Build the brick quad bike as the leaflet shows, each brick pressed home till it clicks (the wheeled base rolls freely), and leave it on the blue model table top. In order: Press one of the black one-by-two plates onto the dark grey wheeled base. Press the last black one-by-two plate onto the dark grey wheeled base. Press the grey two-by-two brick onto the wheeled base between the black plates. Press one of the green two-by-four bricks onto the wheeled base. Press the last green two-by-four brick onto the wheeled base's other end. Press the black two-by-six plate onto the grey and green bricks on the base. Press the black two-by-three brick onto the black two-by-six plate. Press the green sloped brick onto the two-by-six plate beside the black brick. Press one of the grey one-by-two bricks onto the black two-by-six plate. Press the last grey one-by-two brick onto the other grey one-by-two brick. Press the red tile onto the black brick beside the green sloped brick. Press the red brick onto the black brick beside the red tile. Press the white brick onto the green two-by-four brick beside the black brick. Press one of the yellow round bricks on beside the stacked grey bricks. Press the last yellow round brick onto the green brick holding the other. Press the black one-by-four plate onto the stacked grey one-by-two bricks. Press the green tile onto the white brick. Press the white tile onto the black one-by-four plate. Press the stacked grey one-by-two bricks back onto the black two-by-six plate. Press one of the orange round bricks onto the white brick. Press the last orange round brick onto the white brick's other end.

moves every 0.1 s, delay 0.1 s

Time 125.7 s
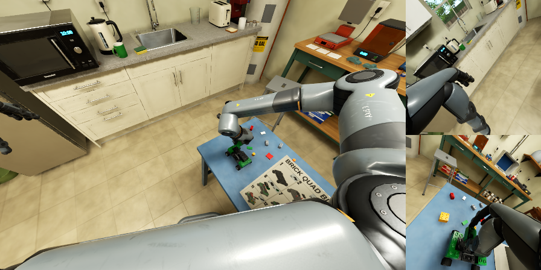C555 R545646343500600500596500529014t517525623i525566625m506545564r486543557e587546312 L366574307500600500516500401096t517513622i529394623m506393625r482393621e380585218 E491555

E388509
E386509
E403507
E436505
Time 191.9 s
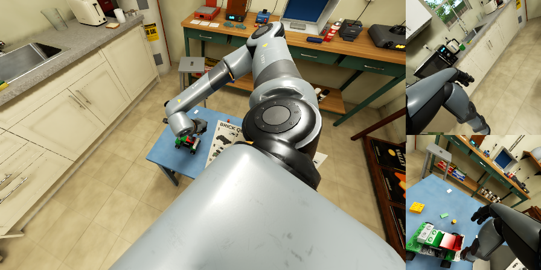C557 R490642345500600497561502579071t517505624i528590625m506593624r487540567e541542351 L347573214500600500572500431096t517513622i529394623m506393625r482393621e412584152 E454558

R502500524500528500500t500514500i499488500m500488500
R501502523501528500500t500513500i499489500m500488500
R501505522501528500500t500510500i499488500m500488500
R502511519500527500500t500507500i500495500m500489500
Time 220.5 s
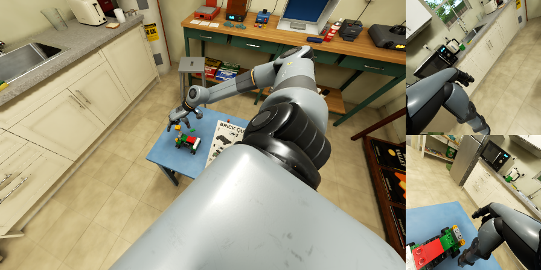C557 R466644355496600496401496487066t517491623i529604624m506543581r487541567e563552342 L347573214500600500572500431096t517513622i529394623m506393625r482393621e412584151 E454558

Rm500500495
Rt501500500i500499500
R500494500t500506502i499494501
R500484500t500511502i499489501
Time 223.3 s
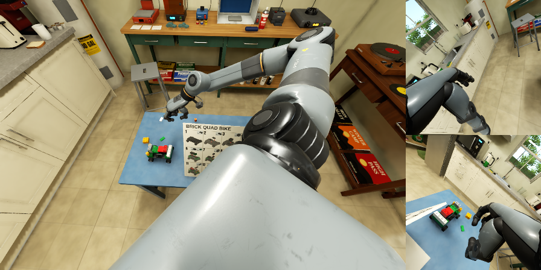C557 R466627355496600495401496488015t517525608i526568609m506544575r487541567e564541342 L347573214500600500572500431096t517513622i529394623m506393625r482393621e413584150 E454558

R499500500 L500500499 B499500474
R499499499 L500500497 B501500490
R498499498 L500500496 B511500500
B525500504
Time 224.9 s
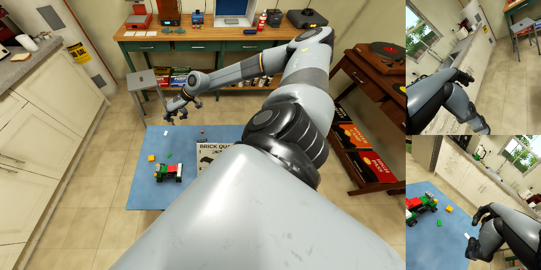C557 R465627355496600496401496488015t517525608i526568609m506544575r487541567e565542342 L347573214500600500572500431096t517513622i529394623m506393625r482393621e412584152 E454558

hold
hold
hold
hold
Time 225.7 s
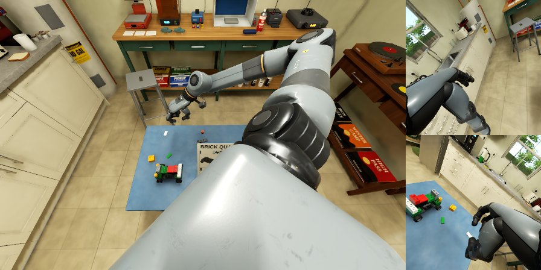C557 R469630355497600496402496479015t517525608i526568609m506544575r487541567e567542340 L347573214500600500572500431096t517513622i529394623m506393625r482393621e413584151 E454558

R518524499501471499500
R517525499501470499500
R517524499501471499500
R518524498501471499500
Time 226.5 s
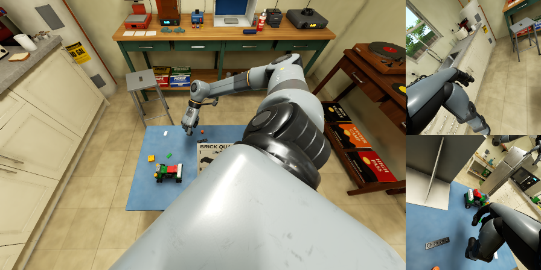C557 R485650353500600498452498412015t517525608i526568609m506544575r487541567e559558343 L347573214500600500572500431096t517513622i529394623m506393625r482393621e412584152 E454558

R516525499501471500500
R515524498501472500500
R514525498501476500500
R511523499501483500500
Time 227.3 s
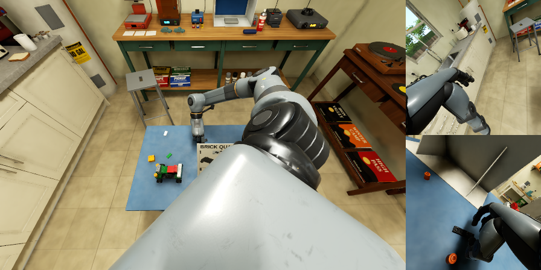C557 R494667352500600500505500400015t517525608i526568609m506544575r487541567e549568344 L347573214500600500572500431096t517513622i529394623m506393625r482393621e412584151 E454558

hold
hold
hold
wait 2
R499502497501500501500
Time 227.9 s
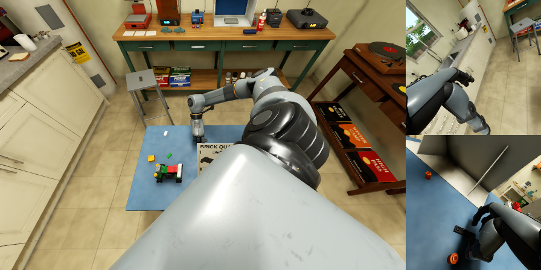C557 R494669352500600500505500400015t517525608i526568609m506544575r487541567e548569344 L347573214500600500572500431096t517513622i529394623m506393625r482393621e412584151 E454558

R499505495
R500509496
R500513499
R500514500
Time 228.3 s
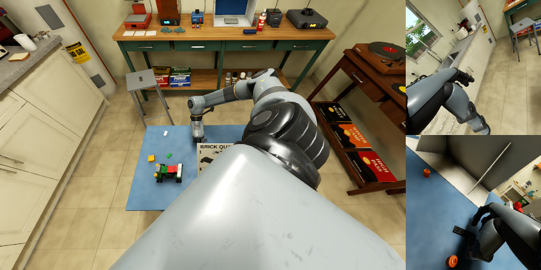C557 R494670351500600501505501400015t517525608i526568609m506544575r487541567e548570344 L347573214500600500572500431096t517513622i529394623m506393625r482393621e412584152 E454558

R500512500
R499508499
R500505500
hold
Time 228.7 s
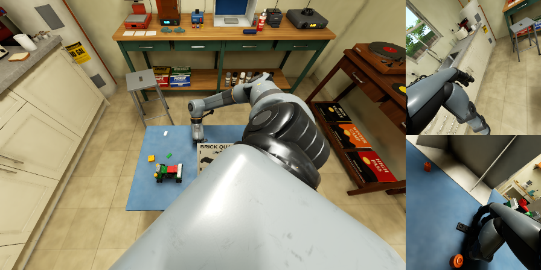C557 R494676351500600500505500400015t517525608i526568609m506544575r487541567e546573343 L347573214500600500572500431096t517513622i529394623m506393625r482393621e412584151 E454558

hold
hold
Rt500503500i500498500
Rt500505500i500495500
R500500500
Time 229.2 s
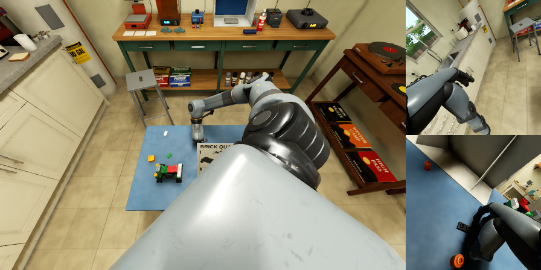C557 R494676351500600501505501400013t517526608i526567609m506544575r487541567e546573343 L347573214500600500572500431096t517513622i529394623m506393625r482393621e412584152 E454558

Ri500496500
Ri500496500
Rt500501500i500496501
Rt500502500i500496500
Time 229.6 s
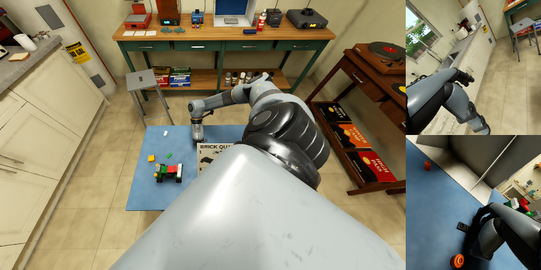C557 R494676351500600501505501400007t517530608i525562609m506544575r487541567e546573343 L347573214500600500572500431096t517513622i529394623m506393625r482393621e412584151 E454558

Rt500503500i500495500
Rt500501500i500497500
Rt501502498i500497498m500500499r500500499
Rt501506497i500494496m500500497r500500497
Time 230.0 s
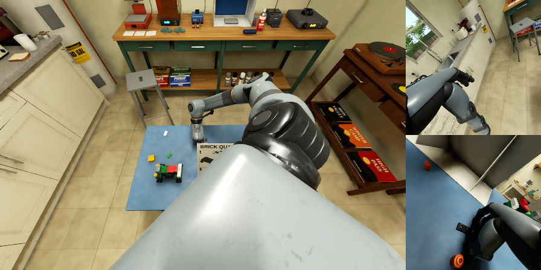C557 R494676351500600501505501400004t517531608i525558609m506544575r487541567e546573343 L347573214500600500572500431096t517513622i529394623m506393625r482393621e412584152 E454558

Rt501509496i499492495
R500499500m500500497r500500497
R500493500t501510496i499491495m500500497r500500497
R499484499m500500497r500500497
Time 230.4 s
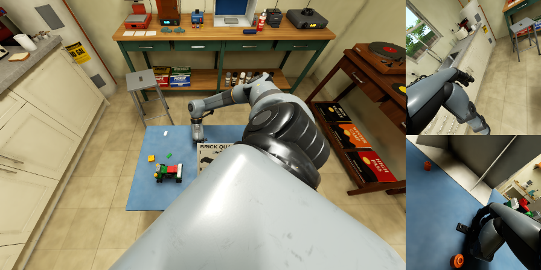C557 R494676351500600501505501400003t517532607i525558609m506544571r487541563e546573343 L347573214500600500572500431096t517513622i529394623m506393625r482393621e412584151 E454558

R495476494500497500500t502510496i499490495m500500497r500500497
R489471487500492500500m500500497r500500497
R479473477500484500500
R470478469499476499500m500500497r500501497
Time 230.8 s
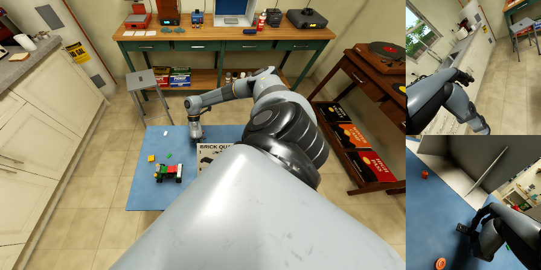C557 R492667348499600501511501401003t517532607i525557609m506544568r487541560e548568344 L347573214500600500572500431096t517513622i529394623m506393625r482393621e412584151 E454558

R465482464499473499500
R464484464500472499500
R465485463500472499500m500501498r500501499
R466485463500473499500
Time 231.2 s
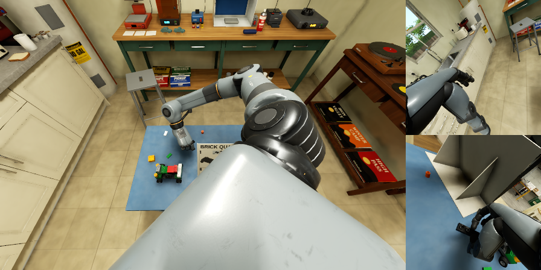C557 R478659334499600500547501412003t517532607i525557609m506544565r487542557e536567347 L347573214500600500572500431096t517513622i529394623m506393625r482393621e412584151 E454558

R465484463500473500500
R465484463500472500500
R465485463500472499500
R465485463500473499500
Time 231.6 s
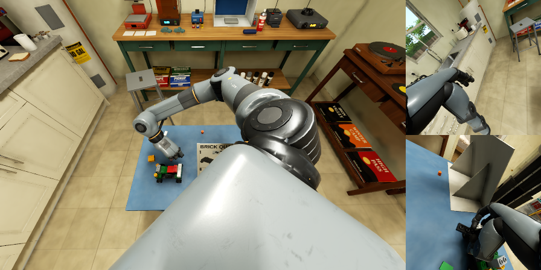C557 R461651316500600500582500442003t517532607i525557609m506545564r486542557e517569346 L347573214500600500572500431096t517513622i529394623m506393625r482393621e412584151 E454558

R468487466500475500500
R471490469500478500500
R478496475500485500500
R483501482500491500500
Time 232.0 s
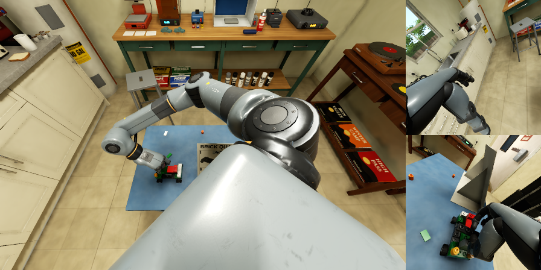C557 R448646303500600500597500474003t517532607i525557609m506545564r486542557e497569339 L347573214500600500572500431096t517513622i529394623m506393625r482393621e412584152 E454558

R491505491
R497506497
R500506500
R501504500500500501500
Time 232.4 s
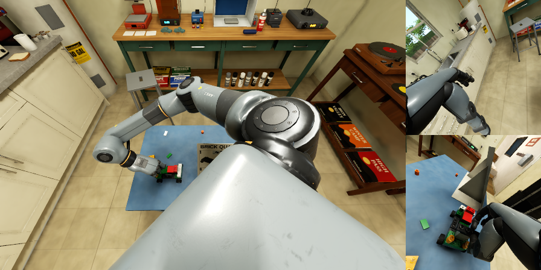C557 R444648299500600500598500479003t517532607i525557609m506545564r486542557e491570335 L347573214500600500572500431096t517513622i529394623m506393625r482393621e412584152 E454558

R500502500
hold
R500500500
hold
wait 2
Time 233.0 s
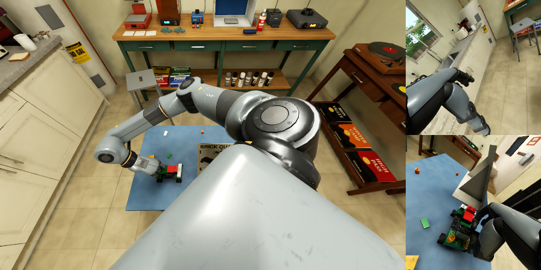C557 R444649299500600500598500479003t517532607i525557609m506545564r486542557e491571335 L347573214500600500572500431096t517513622i529394623m506393625r482393621e412584151 E454558

hold
R503501500498500503500
R506501500497499506500
R505501500498499505500
R502502500
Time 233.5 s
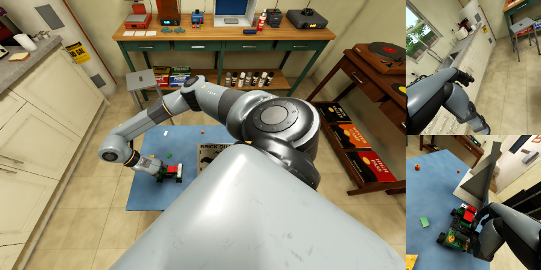C557 R446649299494600498598505480003t517532607i525557609m506545564r486542557e494570337 L347573214500600500572500431096t517513622i529394623m506393625r482393621e412584152 E454558

hold
hold
hold
hold
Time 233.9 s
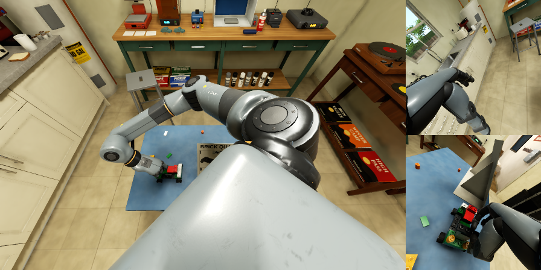C557 R446650299494600497598506480003t517532607i525557609m506545564r486542557e495570337 L347573214500600500572500431096t517513622i529394623m506393625r482393621e413584152 E454558

hold
hold
R500500499
R500501499499500499500
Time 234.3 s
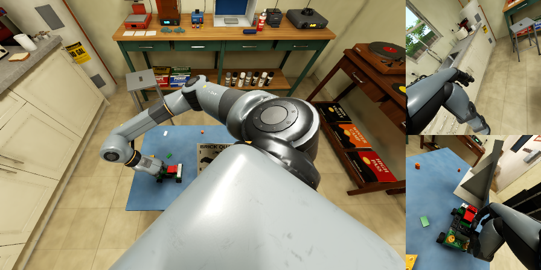C557 R446650299494600497598506480003t517532607i525557609m506545564r486542557e494570337 L347573214500600500572500431096t517513622i529394623m506393625r482393621e412584151 E454558

R500502500
R500502500500500500500
R500502500
R500502500
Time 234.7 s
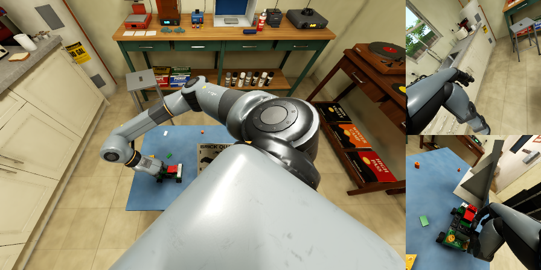C557 R446651298494600497598505480003t517532607i525557609m506545564r486542557e494571337 L347573214500600500572500431096t517513622i529394623m506393625r482393621e412584151 E454558

R500502501
hold
hold
Rt502507498i499493496
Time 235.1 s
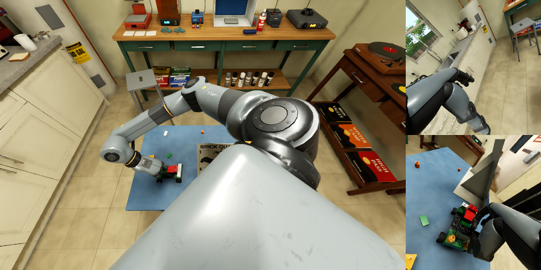C557 R446651299494600497598505480003t516532607i525557609m506545564r486542557e494571337 L347573214500600500572500431096t517513622i529394623m506393625r482393621e412584152 E454558

R500500500t501502499i500498499
Rt500499500i500501500
R500499500t500498500i500502500
R501496500t500497500i500503500
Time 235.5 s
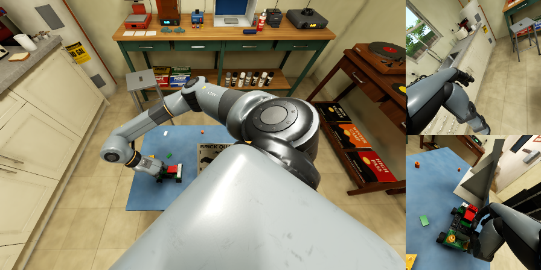C557 R446651298494600497598505480004t517531607i525558609m506545564r486542557e494571337 L347573214500600500572500431096t517513622i529394623m506393625r482393621e412584152 E454558

R500492501t500497500i500503500
R497491501t501494500i501507500m500499504r500499504
R493493501t501497500m500500506r500499505
R488496502m500500506r500499505
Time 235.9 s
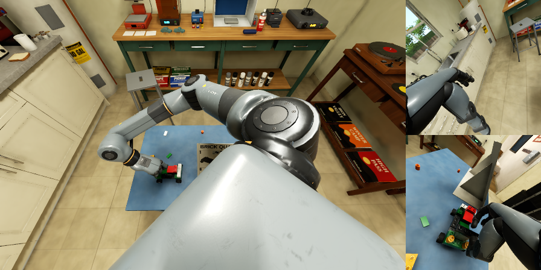C557 R445648299494600497598505480011t517526607i525563609m506544566r487542559e494570337 L347573214500600500572500431096t517513622i529394623m506393625r482393621e412584151 E454558

R485499503m500500506r500499505
R489504503m500500505r500499505
R496509501
R500510500m500500502
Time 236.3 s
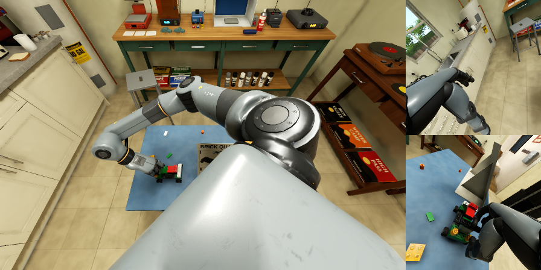C557 R440649300495600497598505480013t517526607i526566609m506544573r487540565e491570335 L347573214500600500572500431096t517513622i529394623m506393625r482393621e413584152 E454558

R501508500r500500501
R501507501i500503502
hold
R500505500i500505503
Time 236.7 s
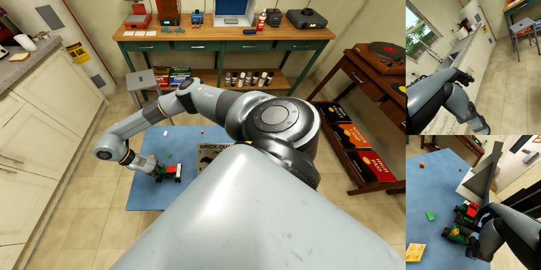C557 R440650300495600497598505480011t517526607i526563606m506544574r487540566e490571334 L347573214500600500572500431096t517513622i529394623m506393625r482393621e412584152 E454558

Ri501506504
R501503500t500497500i501509504
R501494501t500491501i502516504
R502485503500498501500i502518504
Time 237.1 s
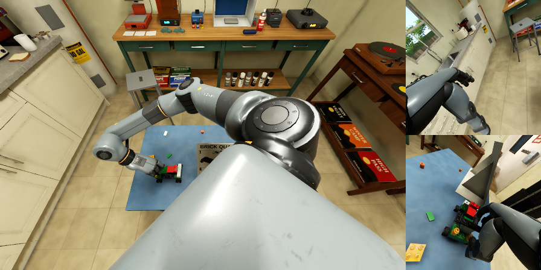C557 R440650300495600497598504480013t517526607i526566607m506544574r487540566e490571334 L347573214500600500572500431096t517513622i529394623m506393625r482393621e412584152 E454558

R506485516500491500500t500494500i501510501
R511490529501483499500i500499499
R515498537501477499500i500495498
R516504539502473498500i500495499
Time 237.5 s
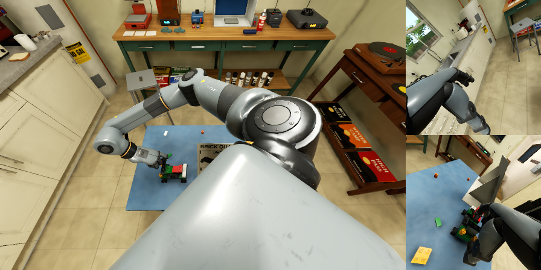C557 R443645308495600497600505497028t517517608i527579610m506544574r487540566e492566338 L347573214500600500572500431096t517513622i529394623m506393625r482393621e412584152 E454558

R514513537502471498500
R512522532502471498500i500499500
R509531524503472499500
R505535516503473499500
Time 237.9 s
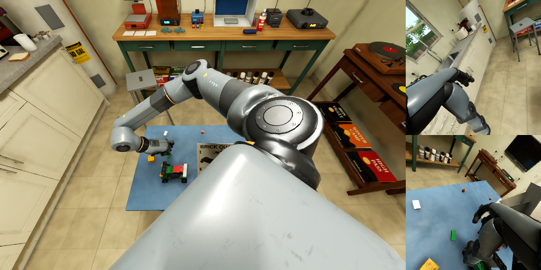C557 R449652323499600498592502539027t517517607i527576609m506544574r487540566e496561341 L347573214500600500572500431096t517513622i529394623m506393625r482393621e412584151 E454558

R503534508502479499500
R502529504501486500500
R501520501501493501500
R500512500
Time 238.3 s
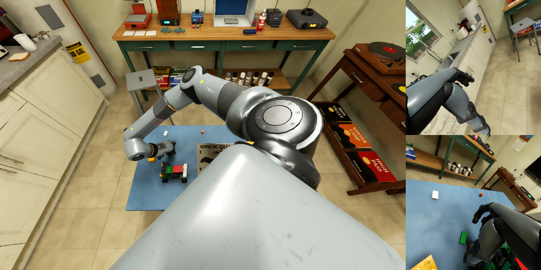C557 R451666327500600499578500563027t517517607i527576609m506544574r487540566e494565339 L347573214500600500572500431096t517513622i529394623m506393625r482393621e412584152 E454558

R500507499
R500505500500500500500
hold
hold
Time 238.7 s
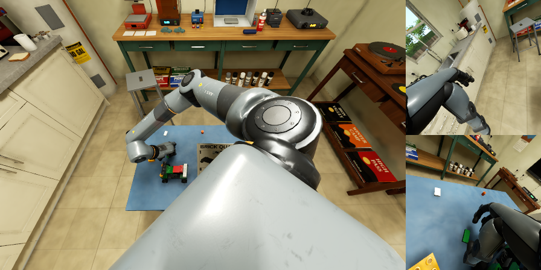C557 R451669327500600500578500563027t517517607i527576609m506544574r487540566e493567338 L347573214500600500572500431096t517513622i529394623m506393625r482393621e412584152 E454558

hold
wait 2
R501508500
R501516500500499500500
R501518499
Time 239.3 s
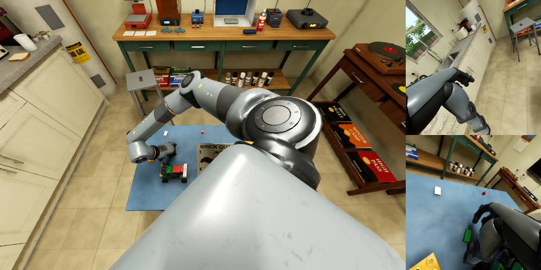C557 R451670327500600500578500563027t517517607i527576609m506544574r487540566e493568338 L347573214500600500572500431096t517513622i529394623m506393625r482393621e412584152 E454558

R500514500
R500509500
R501505500
R501502500
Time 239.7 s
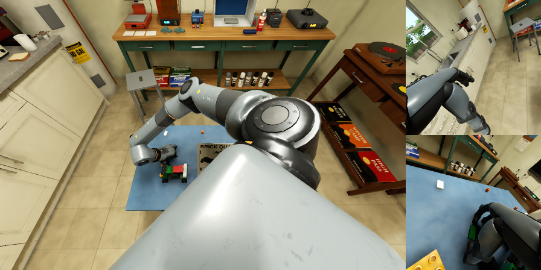C557 R451676327500600500577500564027t517517607i527576609m506544574r487540566e492571335 L347573214500600500572500431096t517513622i529394623m506393625r482393621e412584151 E454558

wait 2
Rt500505500i500495500
hold
Ri500495500
Rt500502500i500495500
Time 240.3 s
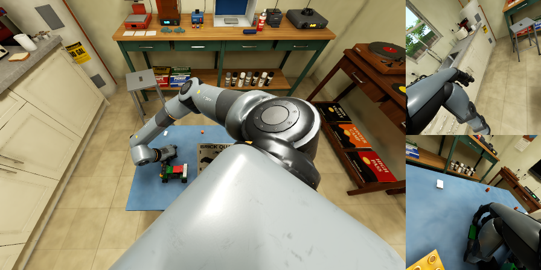C557 R451676327500600500577500564022t517520608i526572609m506544574r487540566e492571335 L347573214500600500572500431096t517513622i529394623m506393625r482393621e412584152 E454558

R500499500t500502500i500495500
Ri500495500
Rt500503500i500495500
Rt500500499i500499499
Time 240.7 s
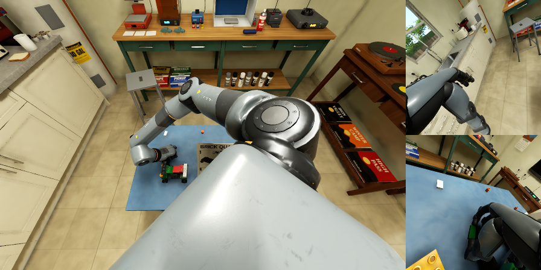C557 R451676327500600500577500564017t517523608i526567609m506544574r487540566e492571335 L347573214500600500572500431096t517513622i529394623m506393625r482393621e412584151 E454558

Rt501504499i500496498m500500498r500500498
Rm500500497r500500497
R500496500
R500489500t500503499m500500497r500500497
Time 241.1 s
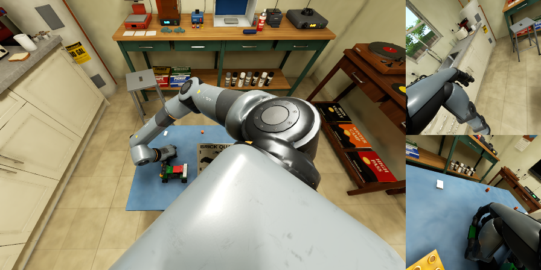C557 R451676327500600500577500564015t517524607i526566609m506544573r487540565e492571335 L347573214500600500572500431096t517513622i529394623m506393625r482393621e412584152 E454558

R500477500t500504498i500494498m500500497r500501498
R500465500t500505498r500501498
R502454499500497500500
R505445495500490500500t500506498i499492497m500500498r500500498
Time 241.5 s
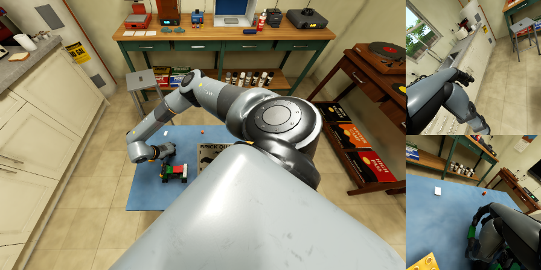C557 R451667327500600500577500564014t517525608i526566609m506544569r487541562e494565339 L347573214500600500572500431096t517513622i529394623m506393625r482393621e412584151 E454558

R515446486500483499500
R528458473501477499500t501507497i499490496m500500498r500501498
R539475464501474499500
R544490459500472499500t501509497m500500498r500501498
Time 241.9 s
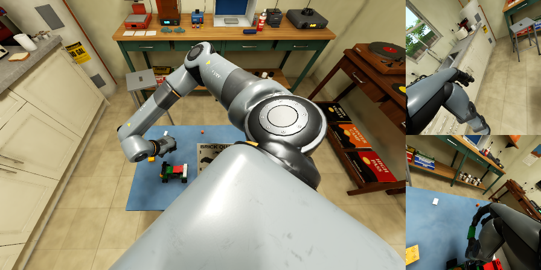C557 R457646321499600500560500580014t517525608i526566609m506544567r487541560e499550345 L347573214500600500572500431096t517513622i529394623m506393625r482393621e412584151 E454558

R542503460500474499500i499489495m500501498
R536513466500479499500t501510496m500501498r500500498
R526520475500485499500
R514524487500492499500
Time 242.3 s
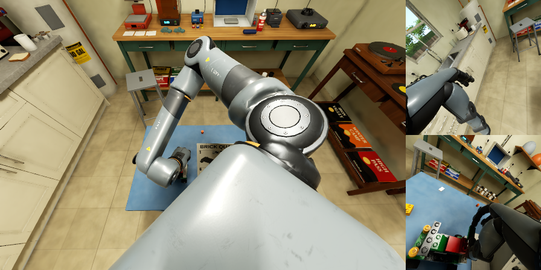C557 R475645305500600500527500596015t517525608i526566609m506545565r487542558e498549345 L347573214500600500572500431096t517513622i529394623m506393625r482393621e412584152 E454558

R505522496
R501516500
R500510500
R500505500
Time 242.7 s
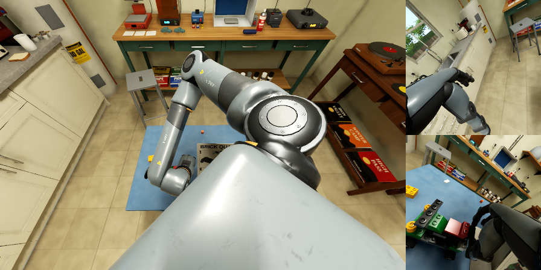C557 R479654301500600500520500598015t517525608i526566609m506545565r487542557e496556343 L347573214500600500572500431096t517513622i529394623m506393625r482393621e412584151 E454558

R500503500
hold
hold
hold
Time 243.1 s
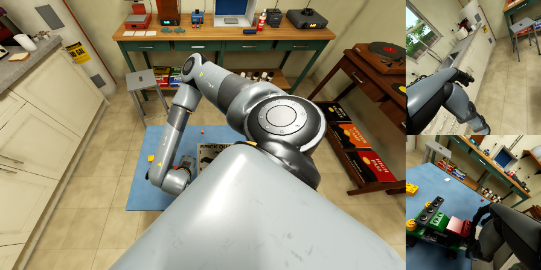C557 R479656301500600500520500598015t517525608i526566609m506545565r487542557e495557342 L347573214500600500572500431096t517513622i529394623m506393625r482393621e412584151 E454558

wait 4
R498501501500500498500
R497502502500499496500
R497501501500499496500
hold
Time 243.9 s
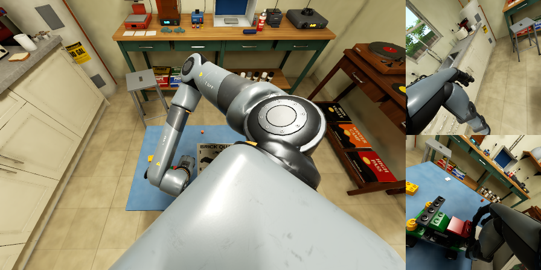C557 R478656301503600500519499598015t517525608i526566609m506545565r487542557e495557342 L347573214500600500572500431096t517513622i529394623m506393625r482393621e412584152 E454558

R500501500
R500503501
hold
R500502500
